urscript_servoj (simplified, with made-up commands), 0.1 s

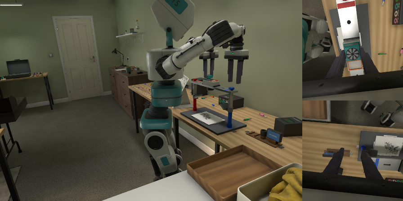R joints 124 34 -105 102 -61 90 39, 420 -140 337, -1 0 -100, -42 91 0, 52. L joints 114 46 -88 123 -66 97 17, 337 162 319, 0 0 -100, 88 48 0, 42. Torso joints 381. Base. Camera 74 -1229 576, -11 95 -29, 99 9 -7
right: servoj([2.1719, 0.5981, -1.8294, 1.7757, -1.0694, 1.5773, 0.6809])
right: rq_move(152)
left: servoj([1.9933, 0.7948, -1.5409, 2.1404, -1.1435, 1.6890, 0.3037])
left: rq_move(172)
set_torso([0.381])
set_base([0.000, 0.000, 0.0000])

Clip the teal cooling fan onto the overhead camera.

left: servoj([1.9840, 0.7982, -1.5471, 2.1483, -1.1552, 1.6806, 0.3118])
left: rq_move(192)
set_base([0.000, 0.000, 0.0001])
